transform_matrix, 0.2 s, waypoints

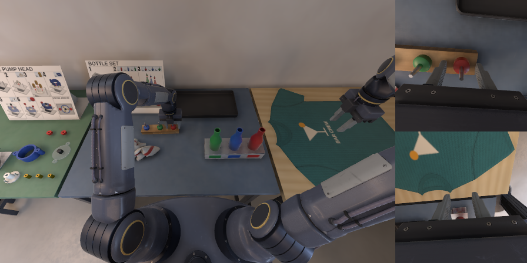R 402 -530 272, 0 0 -100, -100 0 0, 42. L 564 136 40, 0 1 -100, 1 -100 -1, 56. Base. Head 0 55. Camera 45 -2 733, 57 0 -82, 0 -100 0
right matrix: 0.002 -1.000 -0.003 0.402 -1.000 -0.002 0.000 -0.530 0.000 0.003 -1.000 0.272; gripper: 0.042
left matrix: 1.000 0.010 0.000 0.564 0.010 -1.000 0.007 0.136 0.000 -0.007 -1.000 0.040; gripper: 0.056
base: 0.000 0.000 0.000
head: -0.001 0.961

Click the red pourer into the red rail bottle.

right matrix: -0.001 -1.000 -0.002 0.402 -1.000 0.001 -0.003 -0.529 0.003 0.002 -1.000 0.272
left matrix: 1.000 0.008 -0.001 0.563 0.008 -1.000 0.005 0.135 -0.001 -0.005 -1.000 0.040; gripper: 0.019
base: 0.001 0.000 0.000
head: 0.001 0.960
